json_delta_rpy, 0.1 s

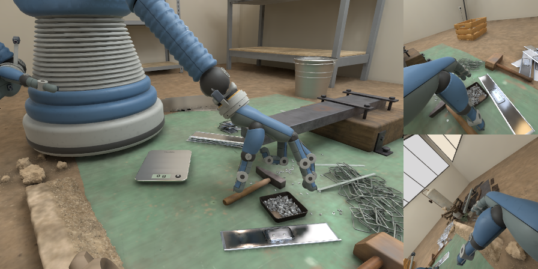R 404 52 286, 21 95 -25, 97 -22 -4, 154, tips 26 -17 196, 37 167 199, 7 168 200, -22 168 194. L 398 789 75, 34 11 -94, 24 -97 -3, 154, tips 26 18 196, 41 -167 199, 11 -168 200, -18 -64 107. Camera 987 742 450, -90 -22 -38, -23 97 -2

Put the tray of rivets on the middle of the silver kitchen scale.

{"left": {"position": {"x": 2.6, "y": 1.1, "z": -8.5}, "rotation": {"roll": -0.5, "pitch": 1.7, "yaw": -0.3}}}
